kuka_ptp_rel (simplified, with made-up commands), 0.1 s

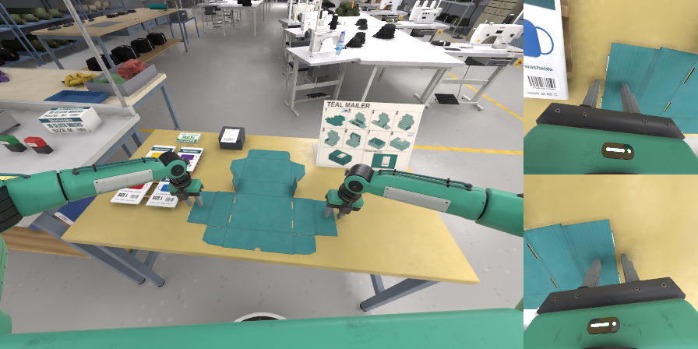R joints 66 60 -90 110 74 -70 60, 511 -293 16, 1 10 -99, -14 -98 -10, 38. L joints 77 47 -100 95 84 -68 41, 587 246 16, -2 -10 -99, -15 -98 10, 39. Torso joints 634. Base. Camera 137 -4 646, 69 -3 -73, -4 -100 0

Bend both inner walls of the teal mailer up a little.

R: PTP_REL {A1 -0.05, A2 -0.51, A3 0.02, A4 -0.16, A5 -0.14, A6 -0.12, A7 0.36}
L: PTP_REL {A1 -0.10, A2 -0.37, A3 0.02, A4 -0.04, A5 -0.12, A6 0.00, A7 0.36}
